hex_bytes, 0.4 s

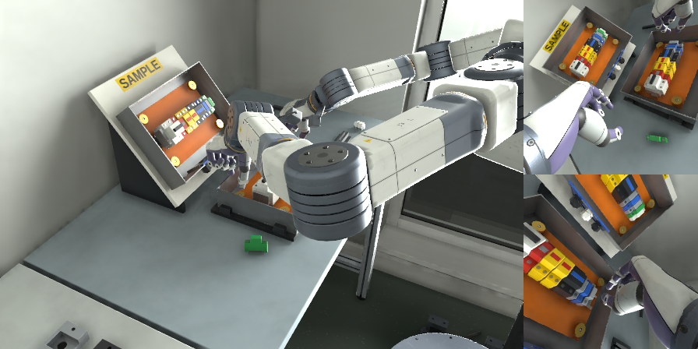R 85 715 1146, 4 97 22, -90 -6 43, 1, tips 15 35 124, 16 59 125, 7 43 73, -10 40 65, -21 39 59. L -55 644 883, 0 100 1, 46 1 -89, 23, tips 15 -20 124, 15 -73 125, 6 -43 74, -10 -40 66, -21 -39 60. Base. Camera 837, 0 59 81, 100 0 0

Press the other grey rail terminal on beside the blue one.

83980285986996F841FFF7FE85A80680C7BB807800800800800800800800800800800800800800800800C34800800800800800800800800800800800800800800800800800800
